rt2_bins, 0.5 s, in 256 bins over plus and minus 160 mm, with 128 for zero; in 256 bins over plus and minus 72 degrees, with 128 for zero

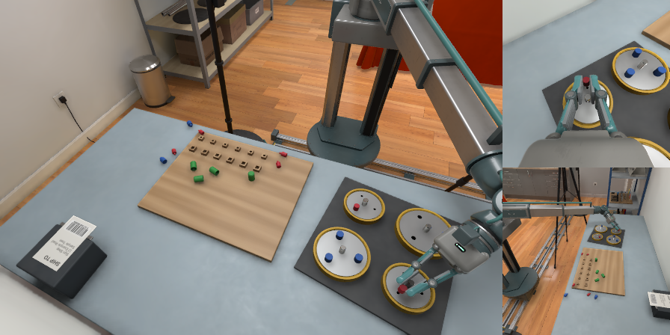R 1087 256 59, 66 -56 -50, -64 -77 0, 12. Base. Camera 1369 97 633, -58 -32 -75, -41 91 -7

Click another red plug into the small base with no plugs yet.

0 127 128 121 128 128 128 255 128 128 128
